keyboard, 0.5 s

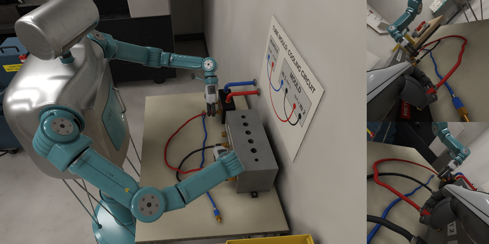R 90 863 576, 2 100 9, -6 -9 99, 11, tips 14 33 124, 22 59 124, 3 60 125. L 78 861 878, 3 100 -8, -5 8 100, 12, tips 17 -32 124, 22 -59 125, 4 -58 126. Base. Camera 921, -4 72 69, 100 6 0

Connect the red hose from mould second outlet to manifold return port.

R> d19 r1 s3 x11 L> d14 r1 w8 x12 thumb 3 -16 -12 index -1 9 -6 middle 0 8 -3
